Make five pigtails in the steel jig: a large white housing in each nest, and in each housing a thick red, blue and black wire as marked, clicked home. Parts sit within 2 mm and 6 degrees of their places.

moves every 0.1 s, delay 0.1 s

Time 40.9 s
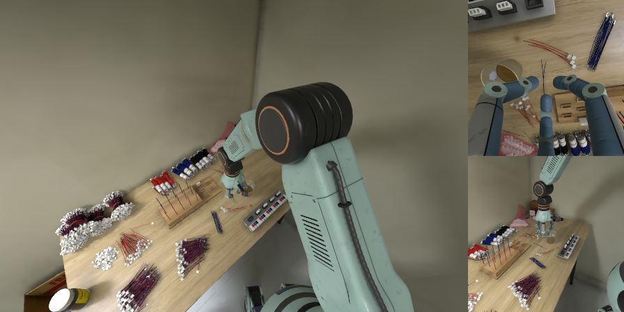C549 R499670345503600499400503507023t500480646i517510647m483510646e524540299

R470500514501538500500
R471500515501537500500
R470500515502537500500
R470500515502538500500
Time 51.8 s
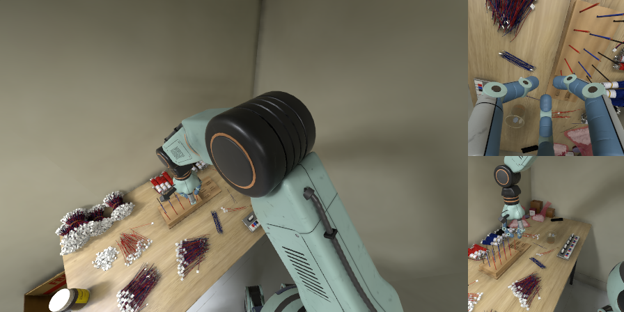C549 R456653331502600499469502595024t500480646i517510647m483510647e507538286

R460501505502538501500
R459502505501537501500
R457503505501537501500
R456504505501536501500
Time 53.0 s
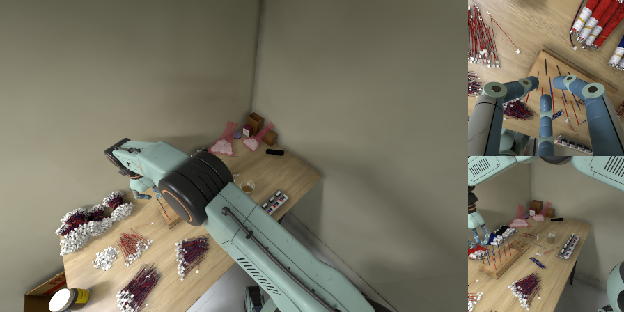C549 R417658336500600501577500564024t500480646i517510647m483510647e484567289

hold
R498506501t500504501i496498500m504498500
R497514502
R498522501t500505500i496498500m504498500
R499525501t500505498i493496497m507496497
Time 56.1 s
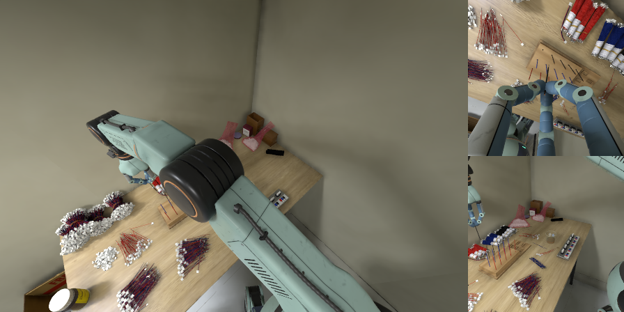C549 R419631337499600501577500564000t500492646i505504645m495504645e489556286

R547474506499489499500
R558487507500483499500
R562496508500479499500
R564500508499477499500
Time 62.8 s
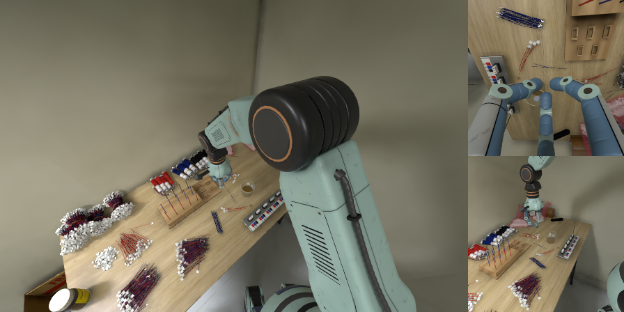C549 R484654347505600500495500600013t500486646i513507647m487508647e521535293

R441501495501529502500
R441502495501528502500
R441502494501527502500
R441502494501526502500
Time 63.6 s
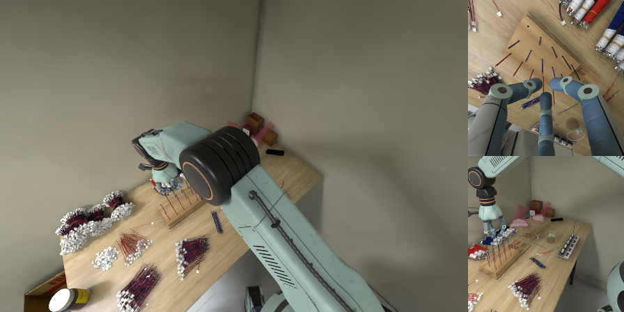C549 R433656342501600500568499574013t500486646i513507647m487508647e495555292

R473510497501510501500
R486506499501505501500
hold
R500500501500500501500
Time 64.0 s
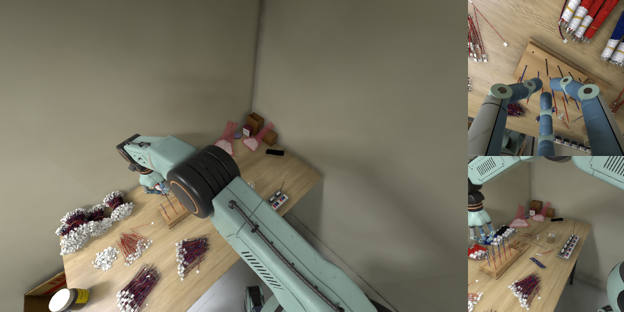C549 R423659341501600501577499564013t500486646i513507647m487508647e487565291

hold
R500501500
R500506501
R500512503
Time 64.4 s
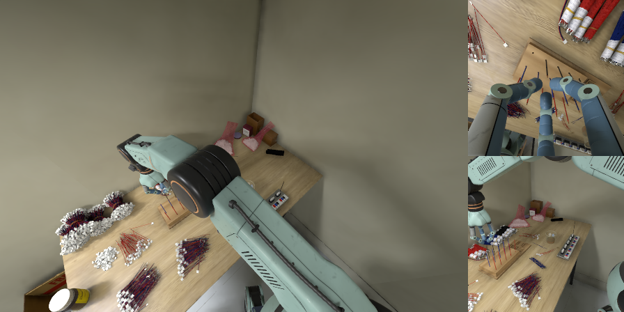C549 R423659341500600501577500564013t500486646i513507647m487508647e487565291

R500519503
R500524501
R500519500
R500512500
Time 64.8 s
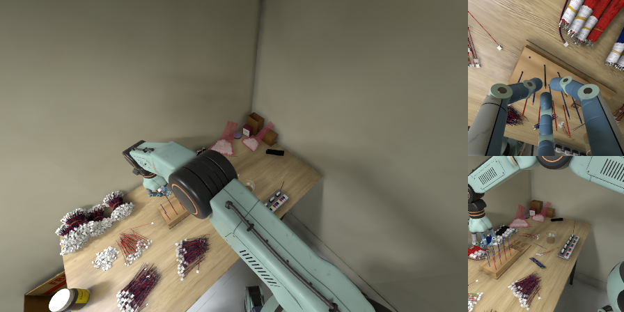C549 R423668342500600500577500564013t500486646i513507647m487508647e486570293

R500505500
hold
hold
Rt500506500i493496499m508495499
hold
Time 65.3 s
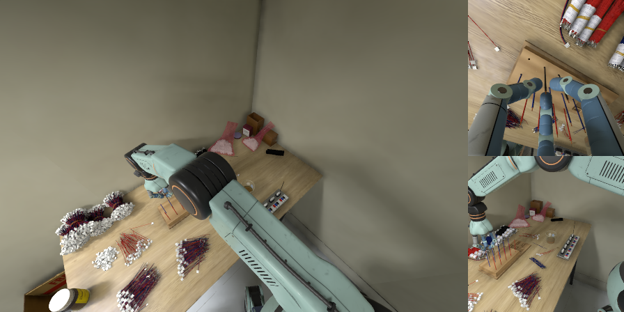C549 R423670342500600501577500564013t500486646i513507647m487508647e486572293

Rt500505500
Ri497498499
Rt500502500i497498499m503499499
Rt500503500i495497498m504498498
Rt500505499i494497497m505498496
Rt500505498i493496496m505497495
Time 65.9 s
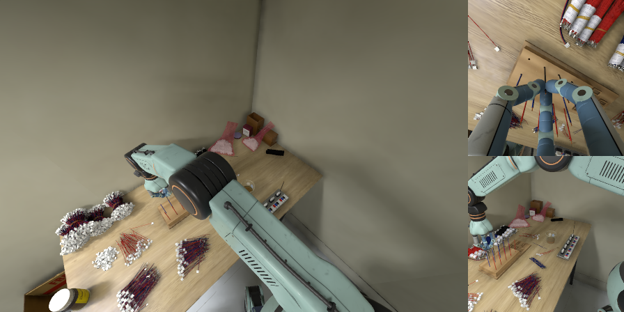C549 R423670342500600501577500564000t500491648i506504646m494504646e486572293

Rt500506497i492496495m506497495
Rt500506496i492495495m506496496
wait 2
R501487500
R501472501500499500500
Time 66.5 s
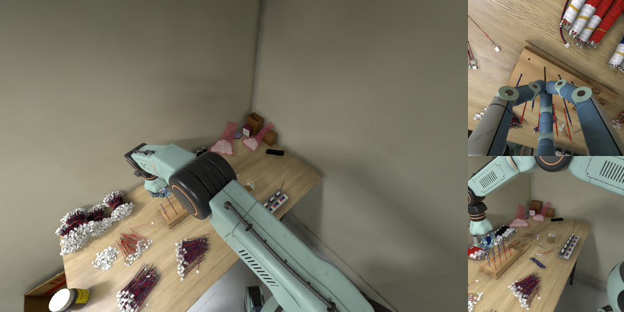C549 R423670342500600501577500564000t500492647i505504646m494504645e486572293

R502457501500496500500
R503446501499493500500
R504439502499488500500
R505437502500484499500
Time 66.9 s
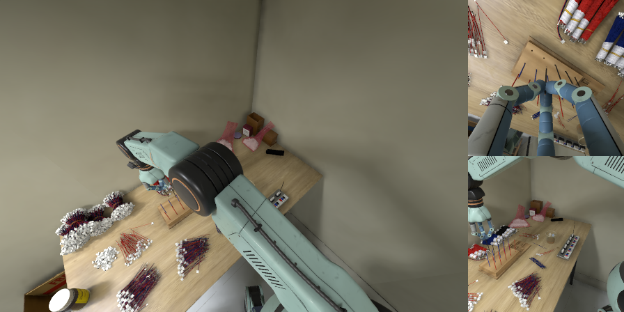C549 R424652342500600500573500569000t500492647i505504646m494504645e489562291

R509438501499482499500
R515440502499480499500
R530455502499479499500
R546471503499478499500
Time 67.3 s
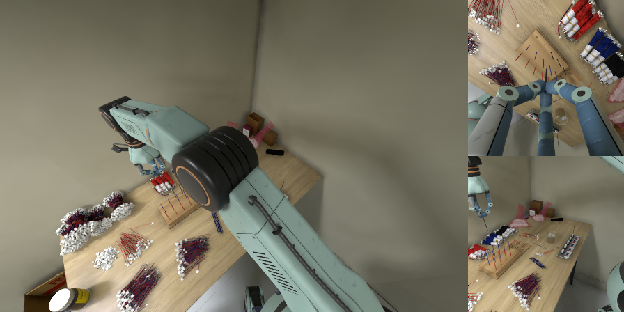C549 R428625343500600500552500586000t500492647i505504646m494504645e495551288

R557487503499478499500
R562496502499477499500
R564500502498476499500
R565500502498476499500
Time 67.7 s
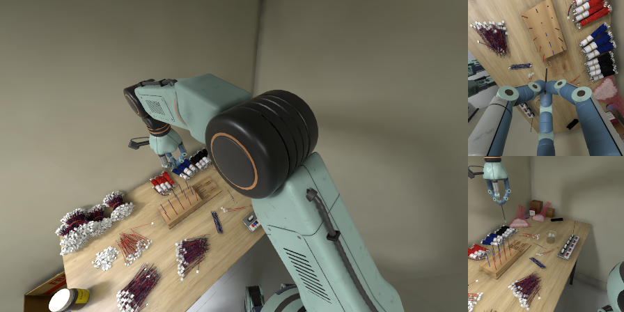C549 R451617344501600500520500598000t500492647i505504646m494504645e510534285

R565500502499476499500
R563500502499476499500
R564501503499475499500
R564502503499475499500
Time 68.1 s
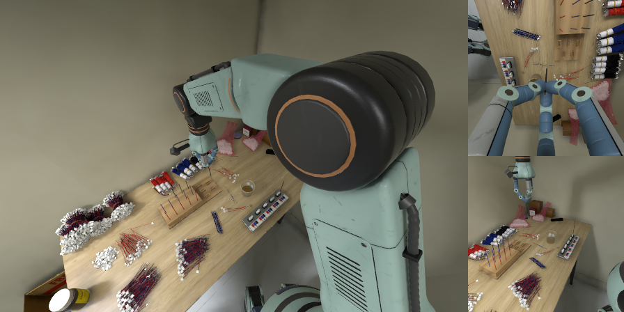C549 R480617345502600499483501599000t500492647i505504646m494504645e526523280

R564504503498476499500
R564507503498476499500
R562511503499476499500
R561515502499477500500
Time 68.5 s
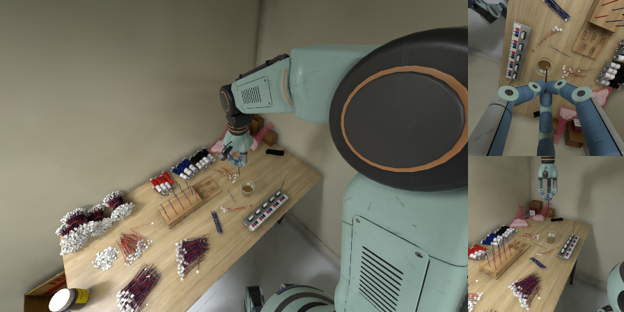C549 R508619346503600498448503585000t500492647i505504646m494504645e538518276

R559522502499478500500
R556529503499479499500
R549538503499479499500
R540547502499480499500
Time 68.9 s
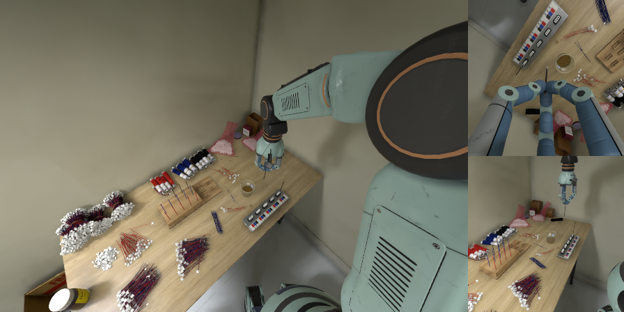C549 R534629346503600498422504563000t500492647i505504646m494504645e546518277

R529552502499483499500
R518553501500485499500
R508545500500489499500
R502534500500494499500
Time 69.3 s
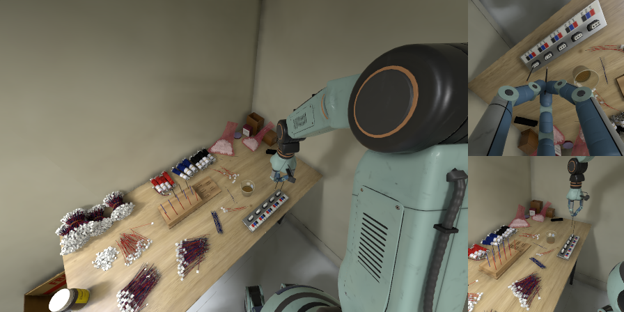C549 R548650347504600497408505540000t500492647i505504646m494504645e549525289

R500519500
hold
hold
hold
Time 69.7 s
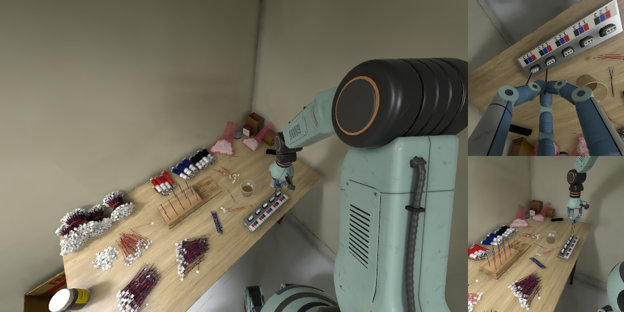C549 R549660347505600497406506535000t500492647i505504646m494504645e549529295

R499501500499500501500
R499503499497500501500
R500505499
R500506500
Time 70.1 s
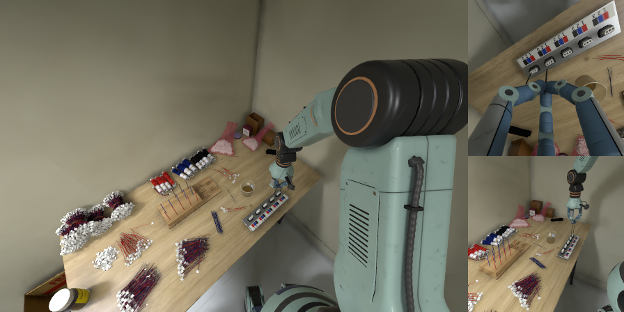C549 R548660346504600495406506535000t500492647i505504646m494504645e549530296

R500507500
R500507500
hold
R500501500
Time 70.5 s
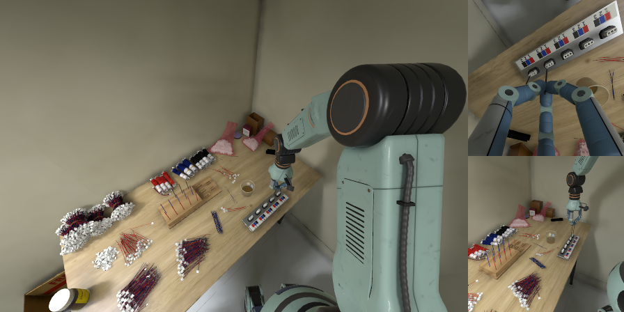C549 R548663346504600494406506535000t500492647i505504646m494504645e549532297

hold
hold
hold
hold
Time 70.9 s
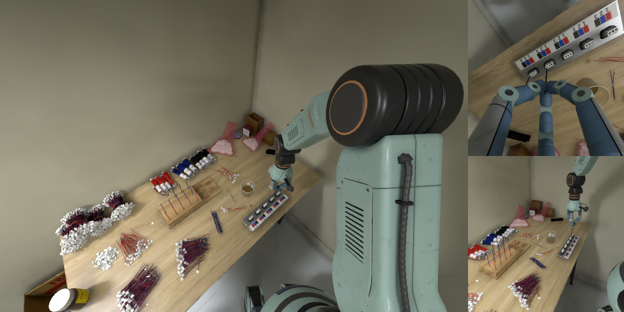C549 R548663346504600494406506535000t500492647i505504646m494504645e549532298

hold
hold
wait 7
R500503500
R500506500
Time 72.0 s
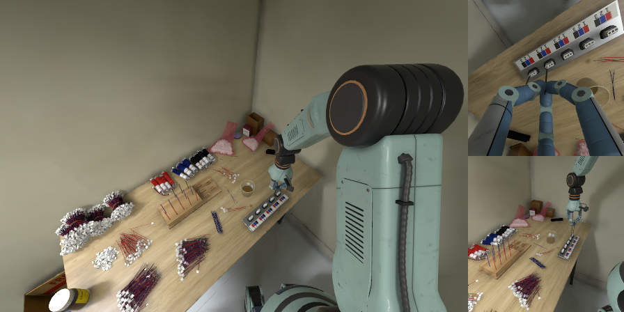C549 R548663346504600494406506535000t500492647i505504646m494504645e549532298

R500507500
R500506500
R500505500
hold
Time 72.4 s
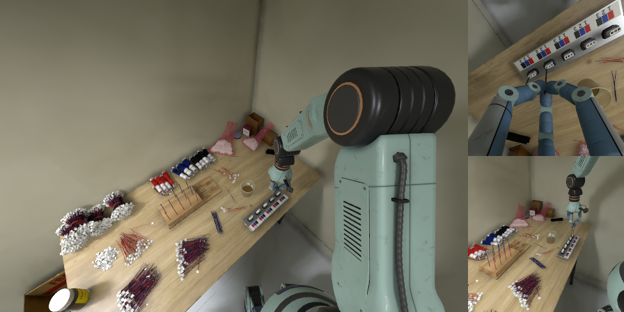C549 R548665346504600495406506535000t500492646i505504645m494504645e549533299

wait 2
Rt500500501i500499500m501500500
Rt500499500i501500500m499500500
Rt500498500i503501500m497501500
Rt500497499i504502500m496502500
R500499500t500496500i504502500m496502500
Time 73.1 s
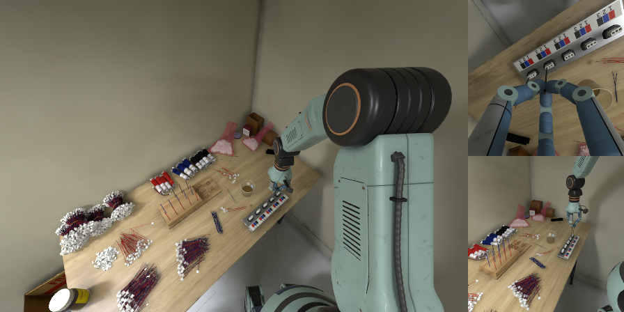C549 R548666346504600494406506535001t500490647i507504646m492504645e549533299

R500494500i504502500
R498482500500502500500t500498500i503502501m498501501
R492471500500505500500t500499500m499501501
R474471500501512499500m499501501
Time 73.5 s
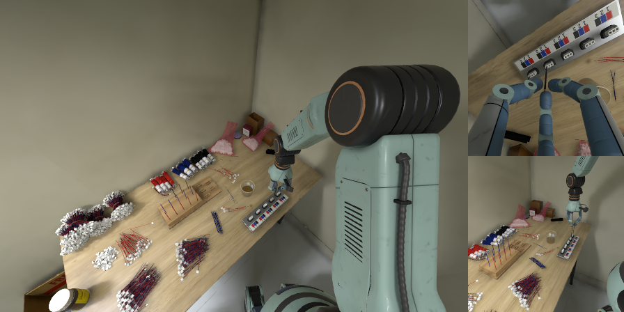C549 R548662346504600494407506536010t500486647i511506646m489506645e549531297

R456477500501520499500t500499500
R446485500501525499500
R443490500502527500500i501500500
R442494500502528500500
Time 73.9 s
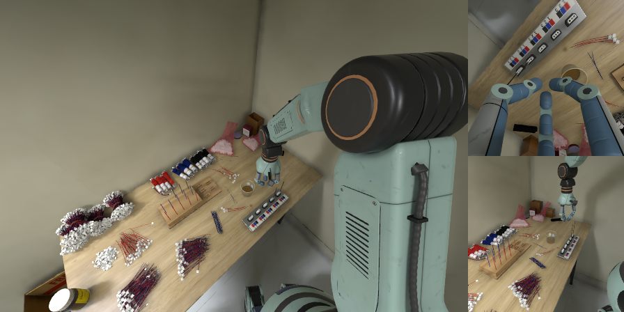C549 R531652346504600495420506560012t500485647i512507646m488507646e542527291

R441496500502530500500
R441498499502531500500
R441498499502532500500
R442499500501533500500
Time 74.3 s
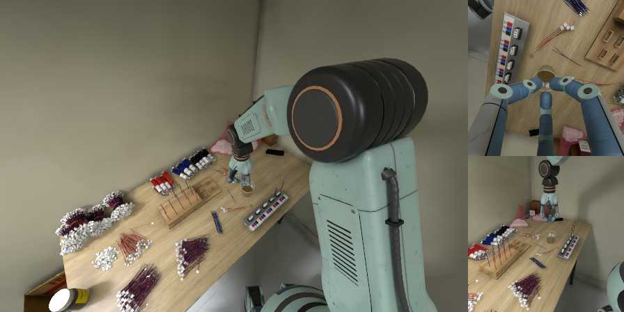C549 R505650346503600497454504589013t500485647i513507646m488507646e531529291

R441500500501533501500
R442501500502533501500
R441501500502533501500
R441502500502532501500
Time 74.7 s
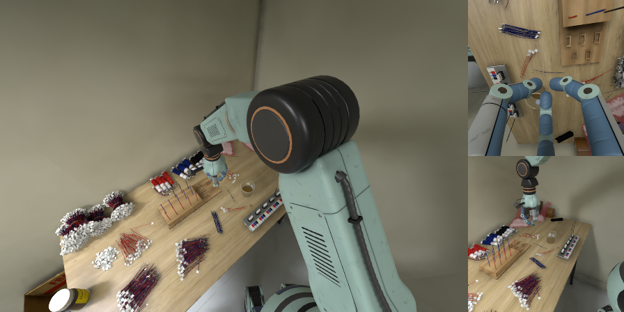C549 R479649346502600498502502600013t500485647i513507646m488507646e519535292

R442503500502531501500
R442504500501529501500
R442506500501528501500
R446509500501525501500
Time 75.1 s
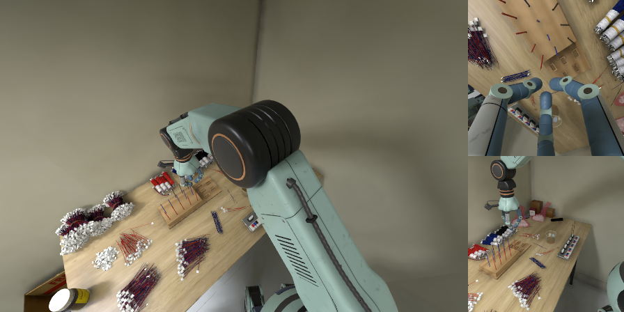C549 R453650346501600499547501588013t500485647i513507646m488507646e505545293

R452511500501521501500
R464515500501516501500
R478516500501511501500
R490510501501506501500
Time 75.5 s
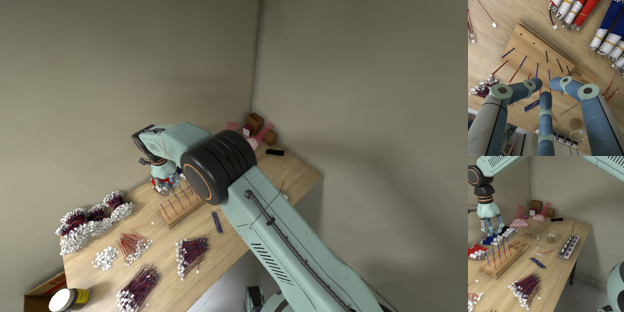C549 R433655346500600500573500569013t500485647i513507646m488507646e493560294

hold
hold
R501500500
R500502500
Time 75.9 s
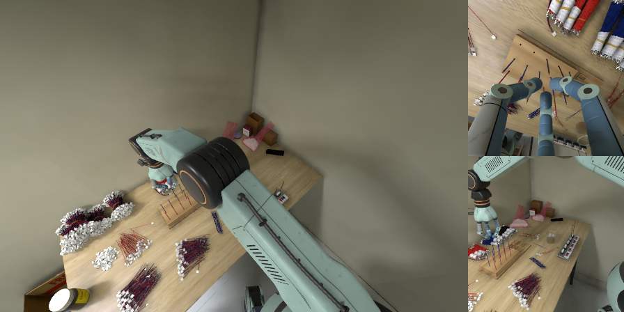C549 R430658347500600500576500564013t500485647i513507646m488507646e491563294

R498507503500500499500
R497513506501500498500
R498521504501500498500
R500526501
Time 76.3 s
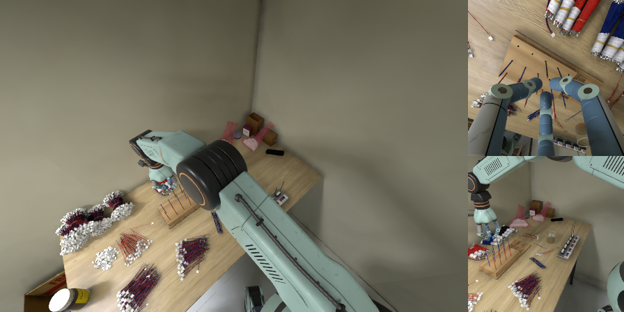C549 R429661348501600501576499564013t500485647i513507646m488507646e490566295

R501521500
R501512500
R501506500
hold
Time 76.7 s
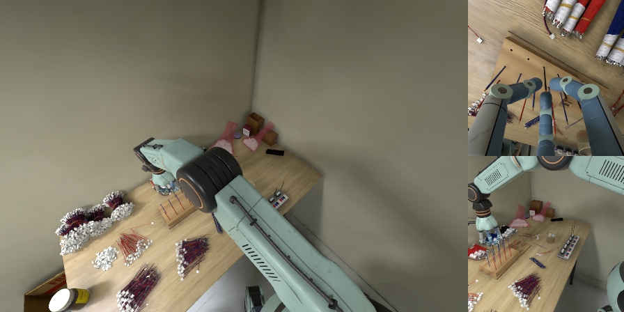C549 R430669348502600501576498565013t500485647i513507646m488507646e488572296

hold
hold
Rt500507500i493496499m507496499
hold
hold
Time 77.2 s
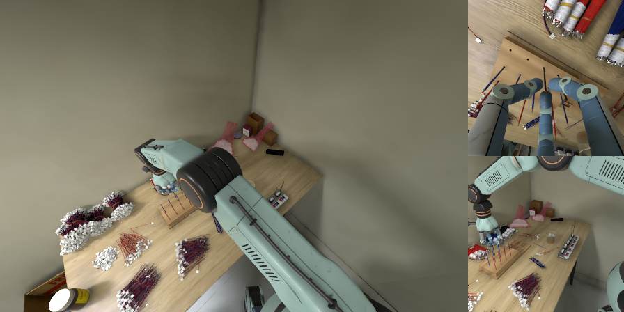C549 R430670348502600501576498564006t500489647i510505646m491505646e488572296

hold
Rt500502499i496498499m503498499
Ri494497498m504498499
Rt500503498i493497497m505497498
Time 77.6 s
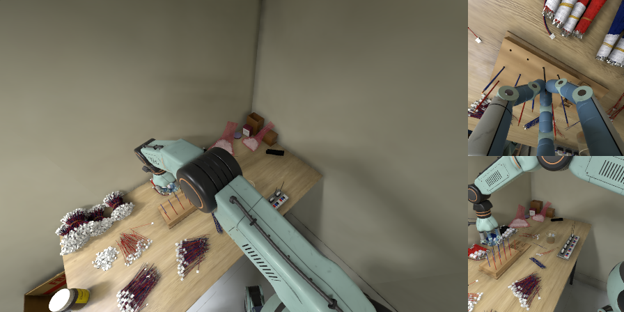C549 R430670348502600501576498565000t500491647i507504646m493504646e488572296

Rt500504497i492496495m506497497
Rt500505497i492496495m507497496
Rt500506497i492496494m508497495
hold
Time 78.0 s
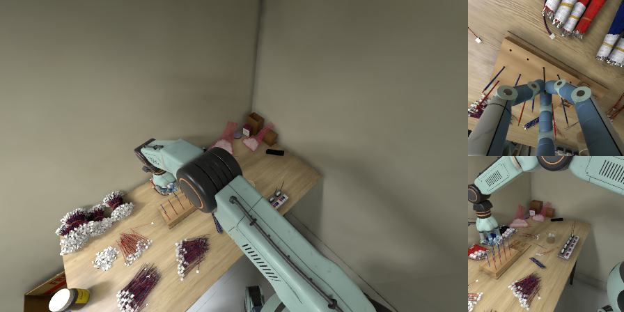C549 R430670348502600501576498565000t500491646i505503646m494503646e488572296

hold
R500487501
R500472501
R500457501
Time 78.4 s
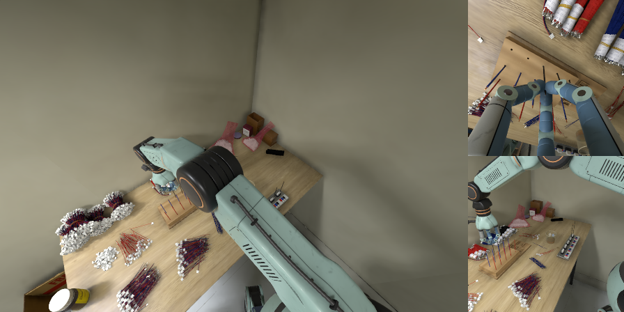C549 R430666348502600501576498564000t500491646i505504645m495504645e489571296

R501446502
R503439503
R505437502
R507438502
